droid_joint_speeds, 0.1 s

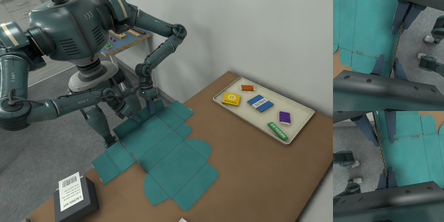R joints 79 22 -117 113 40 -51 19, 370 20 816, 28 36 -89, 95 2 31, 3. L joints 52 46 -87 123 39 -68 -10, 372 102 823, 31 -23 -92, -95 0 -32, 27. Torso joints 419. Base. Camera 914 -161 1459, -56 37 -74, 64 76 -11

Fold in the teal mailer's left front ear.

[0.00, 0.00, 0.00, 0.00, 0.00, 0.00, 0.00, 1.00, 0.12, 0.47, 0.10, 0.01, 0.42, 0.25, -0.40, 0.58, 0.000, 0.000, 0.000, 0.00]
